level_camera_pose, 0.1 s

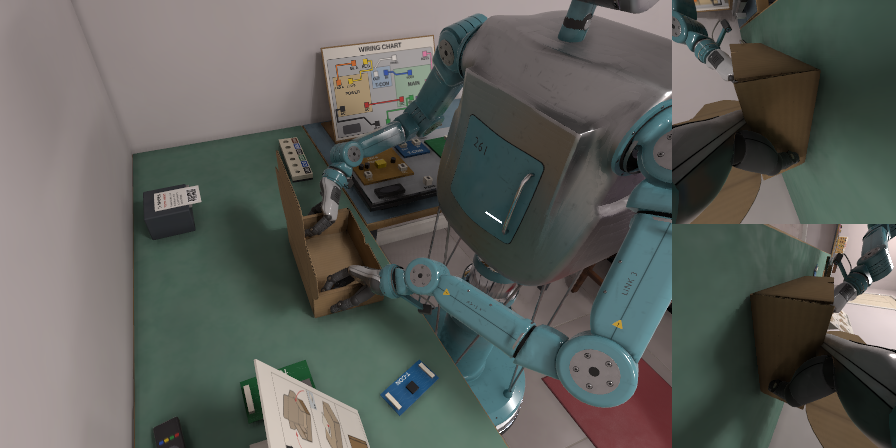R -74 692 742, -77 60 -22, 30 3 -95, 3, tips 21 41 123, 19 59 124, 4 59 125. L 3 691 503, -72 60 -34, 39 -5 -92, 4, tips 23 -46 123, 20 -65 123, 4 -65 124. Base. Camera 728, 1 67 74, 100 -1 0
R482673435423560478530503405003t500500500i500500500m500500500 L501673376428560466539495408004t500500500i500500500m500500500 B500500500

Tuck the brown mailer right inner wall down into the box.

R482675435426563476530499405000t498526487i500485494m500492496 L500673376427559466539495408000t502474486i500513496m500509497
